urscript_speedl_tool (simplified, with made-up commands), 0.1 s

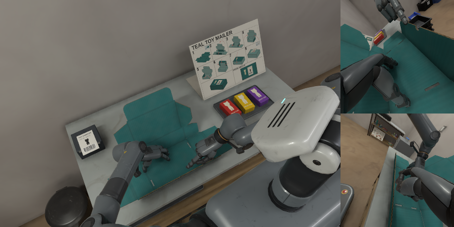R 78 990 505, -4 100 -7, -98 -6 -19, 0, tips 34 82 88, 31 123 115, 6 40 64, -13 38 59. L -136 1058 534, 1 100 3, -85 2 -52, 96, tips 17 10 122, 29 -107 123, 6 -109 124, -18 -107 121. Base. Camera 1074, -5 79 61, 100 7 0

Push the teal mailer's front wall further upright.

right: speedl(in_tool([0.000, 0.000, 0.000, 0.00, 0.00, 0.00]), a=5)
right: rq_move(255)
right: set_thumb([0.000, 0.000, 0.000])
right: set_index([0.000, 0.000, 0.000])
right: set_middle([0.000, 0.000, 0.000])
right: set_ring([0.000, 0.000, 0.000])
left: speedl(in_tool([0.000, 0.000, 0.000, 0.00, 0.00, 0.00]), a=5)
left: rq_move(27)
left: set_thumb([0.000, 0.000, 0.000])
left: set_index([0.000, 0.000, 0.000])
left: set_middle([0.000, 0.024, 0.004])
left: set_ring([0.000, 0.000, 0.000])
set_base([0.000, 0.000, 0.00])
